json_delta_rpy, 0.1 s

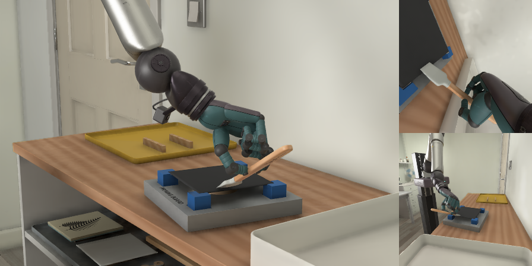R 633 -233 110, 27 -54 -80, 92 38 5, 4, tips 18 33 106, 19 59 109, 6 45 63, -10 43 56, -22 42 51. Base. Camera 455 -1273 419, 8 97 -22, 100 -8 0

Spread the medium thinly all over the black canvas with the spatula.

{"arm": {"position": {"x": -6.6, "y": 4.8, "z": 0.2}, "rotation": {"roll": 0.0, "pitch": -0.9, "yaw": 0.0}, "grip": 0.00}}
